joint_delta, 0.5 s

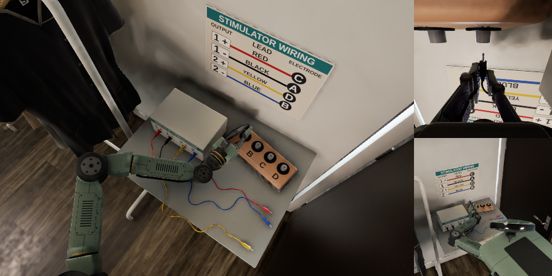R joints -36 99 104 105 8 -51 70, 934 -199 108, 95 -31 0, 31 95 0, 11. Torso joints 591. Base. Camera 441 -267 1020, 39 19 -90, 44 -90 0

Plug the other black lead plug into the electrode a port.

R538512508499456407510489 T498
